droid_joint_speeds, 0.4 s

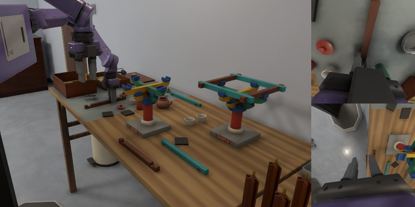R joints 138 35 50 122 -38 -78 136, 400 -120 1060, 0 0 -100, 74 67 0, 33. L joints 102 60 41 108 -80 -61 -82, 430 314 816, 0 0 -100, -56 83 0, 15. Torso joints 804. Base. Camera 586 -1013 1304, 5 93 -36, 100 -6 0

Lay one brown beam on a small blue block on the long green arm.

[0.00, 0.00, 0.00, 0.01, 0.00, 0.00, 0.00, 0.65, 0.20, 0.10, -0.02, 0.13, 0.11, -0.18, 0.03, 0.91, 0.000, 0.000, 0.000, 0.000]
